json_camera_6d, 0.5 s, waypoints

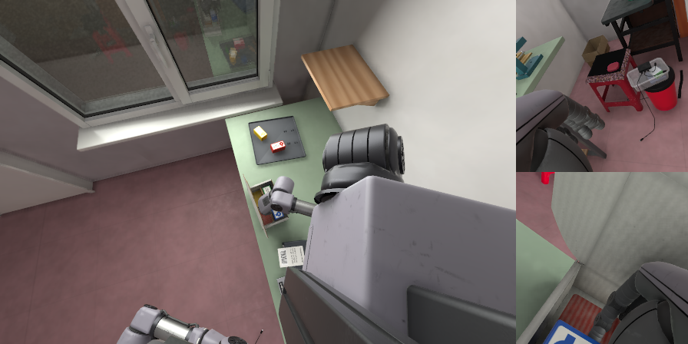R 66 191 845, 29 38 88, -90 42 12, 36, tips 23 -6 124, 21 50 122, 5 40 64, -11 40 66, -27 37 59. L -319 656 661, -9 37 92, -78 -60 16, 96, tips 15 12 123, 26 -105 124, 5 -106 125, -16 -106 122, -40 -102 103. Base. Head -74 69. Camera 924, 0 -36 -93
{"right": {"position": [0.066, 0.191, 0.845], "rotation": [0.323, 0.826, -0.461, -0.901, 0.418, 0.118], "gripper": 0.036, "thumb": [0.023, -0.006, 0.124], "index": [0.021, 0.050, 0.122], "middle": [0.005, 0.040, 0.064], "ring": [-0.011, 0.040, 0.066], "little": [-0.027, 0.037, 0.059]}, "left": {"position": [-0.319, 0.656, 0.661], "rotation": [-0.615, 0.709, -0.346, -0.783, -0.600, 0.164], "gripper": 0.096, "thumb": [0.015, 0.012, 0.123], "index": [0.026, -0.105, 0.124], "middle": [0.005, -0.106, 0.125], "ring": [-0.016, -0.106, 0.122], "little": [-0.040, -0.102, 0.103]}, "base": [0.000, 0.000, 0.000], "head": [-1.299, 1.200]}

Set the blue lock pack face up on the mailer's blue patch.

{"right": {"position": [0.066, 0.195, 0.854], "rotation": [0.337, 0.822, -0.460, -0.921, 0.388, 0.019], "gripper": 0.021, "thumb": [0.023, 0.008, 0.126], "index": [0.020, 0.038, 0.115], "middle": [0.005, 0.040, 0.064], "ring": [-0.011, 0.040, 0.066], "little": [-0.027, 0.038, 0.059]}, "left": {"position": [-0.319, 0.656, 0.661], "rotation": [-0.615, 0.709, -0.346, -0.783, -0.600, 0.164], "gripper": 0.096, "thumb": [0.015, 0.012, 0.123], "index": [0.026, -0.105, 0.124], "middle": [0.005, -0.106, 0.125], "ring": [-0.016, -0.106, 0.122], "little": [-0.040, -0.102, 0.103]}, "base": [0.000, 0.000, 0.000], "head": [-1.299, 1.200]}
